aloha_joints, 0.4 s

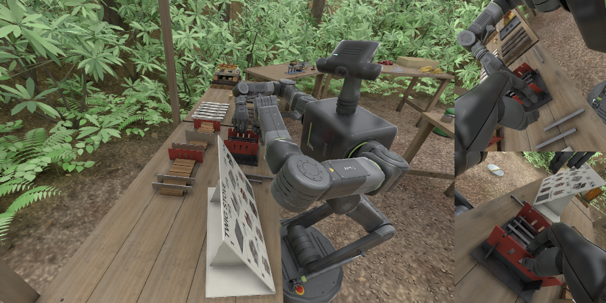R joints 105 101 -94 118 129 -77 -67, 297 -359 105, -2 9 -100, 14 99 8, 0, tips 16 40 125, 21 55 126, 4 53 125, -12 50 121, -27 50 109. L joints 108 18 -80 113 114 -60 -14, 287 -97 201, -1 -4 -100, 34 94 -4, 13, tips 15 -33 124, 23 -60 125, 6 -61 126, -10 -40 66, -22 -39 59. Torso joints 206. Base. Camera 577 596 644, -16 -81 -56, -98 18 4
[1.893, 0.308, -1.392, 1.979, 1.986, -1.042, -0.241, 0.13, 0.015, -0.033, 0.124, 0.023, -0.060, 0.125, 0.006, -0.061, 0.126, -0.010, -0.040, 0.066, -0.022, -0.039, 0.059, 1.837, 1.762, -1.649, 2.058, 2.250, -1.351, -1.177, 0.00, 0.016, 0.040, 0.125, 0.021, 0.055, 0.126, 0.004, 0.053, 0.125, -0.012, 0.050, 0.121, -0.027, 0.050, 0.109, 0.206, 0.000, 0.000, 0.000]

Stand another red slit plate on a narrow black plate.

[1.893, 0.308, -1.392, 1.978, 1.986, -1.042, -0.242, 0.13, 0.015, -0.033, 0.124, 0.023, -0.060, 0.125, 0.006, -0.061, 0.126, -0.010, -0.040, 0.066, -0.021, -0.039, 0.059, 1.865, 1.730, -1.573, 1.957, 2.276, -1.436, -1.162, 0.09, 0.016, 0.034, 0.124, 0.021, 0.062, 0.125, 0.004, 0.060, 0.125, -0.012, 0.059, 0.121, -0.028, 0.058, 0.109, 0.206, 0.000, 0.000, 0.000]
